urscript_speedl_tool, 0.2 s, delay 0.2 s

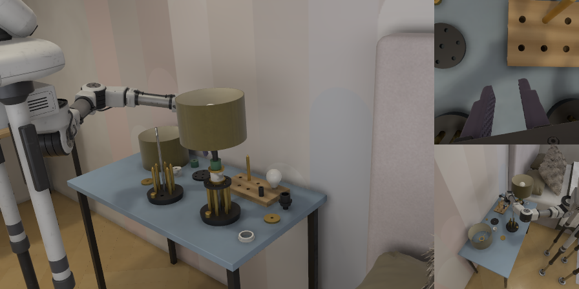R -84 635 1596, 23 96 16, 84 -11 -54, 30. Base. Camera 802, -3 35 94, 100 8 0

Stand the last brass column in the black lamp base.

speedl(in_tool([0.165, 0.155, 0.064, 0.00, 0.06, 0.68]), a=5)
rq_move(186)
set_base([0.000, 0.000, 0.00])
